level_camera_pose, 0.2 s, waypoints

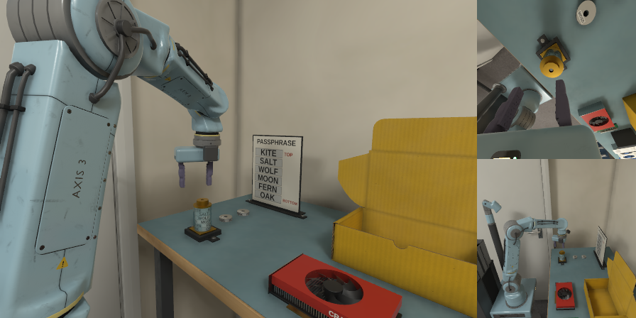R -80 131 599, -3 100 7, 93 0 37, 56. Base. Camera 1125, 0 12 99, 100 -1 0
R480533400497600507593500537056 B500500500

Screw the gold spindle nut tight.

R477524394494599513588499547055
